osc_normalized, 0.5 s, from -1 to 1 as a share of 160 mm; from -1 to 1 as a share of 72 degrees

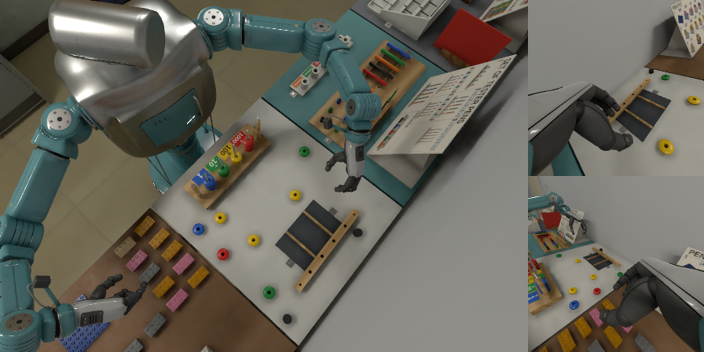R 521 -342 1074, -33 47 -82, 82 58 0, 28, tips 15 17 124, 15 77 126, 6 43 74. L 634 241 997, -13 -39 -91, -97 26 3, 48, tips 15 -16 124, 21 -80 125, 4 -78 125. Base. Camera 715 -98 1882, -23 20 -95, 64 77 1

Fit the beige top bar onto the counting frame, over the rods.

[0.000, 0.000, 0.000, 0.000, 0.000, 0.000, 0.40, 0.000, 0.000, 0.000, 0.000, 0.000, 0.000, 0.000, 0.000, 0.000, 0.473, -0.422, -0.308, 0.104, -0.038, 0.192, 0.23, 0.000, -0.005, 0.005, 0.000, 0.020, 0.003, 0.000, 0.024, 0.006, 0.000, 0.000, 0.000]
